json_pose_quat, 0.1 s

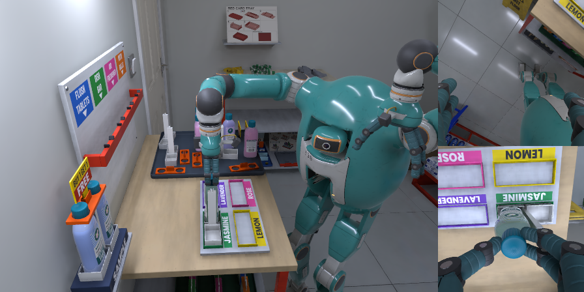R 553 -82 180, 1 2 -100, 52 85 2, 20, tips 0 -18 144, 12 19 146, -12 20 146. L 270 255 316, 0 0 -100, 0 -100 0, 126, tips 0 75 145, 12 -74 147, -12 -74 147. Base. Camera 956 521 676, -51 -72 -47, -81 58 0
{"right": {"position": [0.553, -0.082, 0.180], "rotation": [0.000, 0.273, 0.962, 0.010], "gripper": 0.020, "thumb": [0.000, -0.018, 0.144], "index": [0.012, 0.019, 0.146], "middle": [-0.012, 0.020, 0.146]}, "left": {"position": [0.270, 0.255, 0.316], "rotation": [0.001, 1.000, 0.001, 0.000], "gripper": 0.126, "thumb": [0.000, 0.075, 0.145], "index": [0.012, -0.074, 0.147], "middle": [-0.012, -0.074, 0.147]}, "base": [0.000, 0.000, 0.000]}

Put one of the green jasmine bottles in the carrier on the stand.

{"right": {"position": [0.553, -0.082, 0.178], "gripper": 0.007, "thumb": [0.000, -0.019, 0.144], "index": [0.012, 0.020, 0.146], "middle": [-0.012, 0.021, 0.146]}}
